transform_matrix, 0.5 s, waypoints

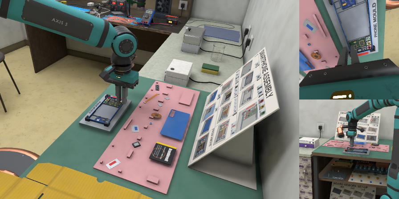R 468 341 44, 1 0 -100, -100 7 -1, 11. Camera 749 -311 523, -21 81 -55, 95 31 9
matrix: -0.066 -0.998 0.011 0.468 -0.998 0.066 -0.002 0.341 0.001 -0.011 -1.000 0.044; gripper: 0.011

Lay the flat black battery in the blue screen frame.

matrix: -0.777 -0.611 0.153 0.575 -0.618 0.786 -0.003 0.248 -0.119 -0.097 -0.988 0.050; gripper: 0.090
